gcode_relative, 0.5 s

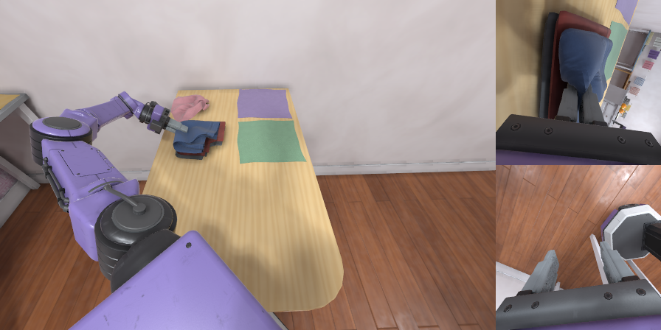R 431 -332 911, 0 1 -100, -100 1 0, 66. L 363 670 857, 60 -57 -56, 40 -39 83, 10. Base. Head 45 50. Camera 104 54 1383, 45 45 -77, 71 -71 0

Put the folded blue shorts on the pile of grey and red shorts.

T2 G91 G1 X-15.9 Y16.9 Z1.0 A-0.3 B0.3 C-0.6 S29.4
